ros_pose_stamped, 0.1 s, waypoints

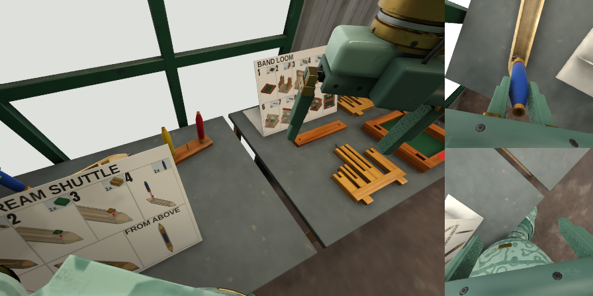R 333 -102 1210, 0 0 -100, 0 -100 0, 110. L 253 628 1003, 0 -1 -100, -60 -80 1, 25. Camera 136 17 1386, 63 14 -76, 21 -98 0
right_pose: {position: {x: 0.3330, y: -0.1019, z: 1.2101}, orientation: {x: 1.000, y: 0.001, z: -0.002, w: 0.001}}
right_gripper: {position: 0.1100}
left_pose: {position: {x: 0.2525, y: 0.6277, z: 1.0029}, orientation: {x: 0.949, y: -0.314, z: 0.000, w: 0.004}}
left_gripper: {position: 0.0252}

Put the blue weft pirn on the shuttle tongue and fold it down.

right_pose: {position: {x: 0.3331, y: -0.1020, z: 1.2100}, orientation: {x: 1.000, y: -0.004, z: -0.002, w: 0.001}}
left_pose: {position: {x: 0.2520, y: 0.6274, z: 0.9695}, orientation: {x: 0.951, y: -0.309, z: -0.001, w: 0.004}}
left_gripper: {position: 0.0000}
